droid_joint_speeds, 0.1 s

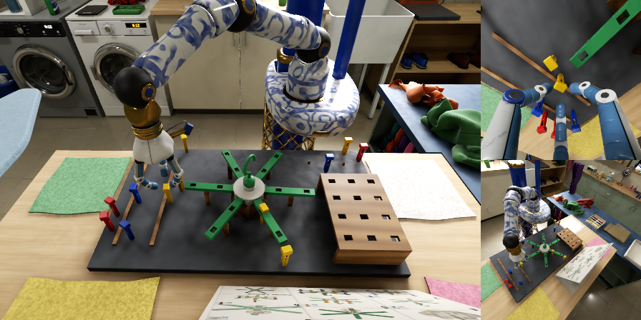R joints 56 58 30 54 -26 74 -40, 508 -420 113, 0 0 -100, 99 15 0, 32, tips 0 -24 147, 21 12 147, -21 12 147. Torso joints 531. Base. Camera 965 -214 614, -73 -2 -69, -2 100 -1

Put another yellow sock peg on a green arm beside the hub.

[0.02, 0.05, -0.03, 0.15, -0.01, -0.18, 0.03, 0.77, 0.000, 0.000, 0.000, 0.000, 0.000, 0.000, 0.000, 0.000, 0.000, 0.000, 0.000, 0.000, 0.00]
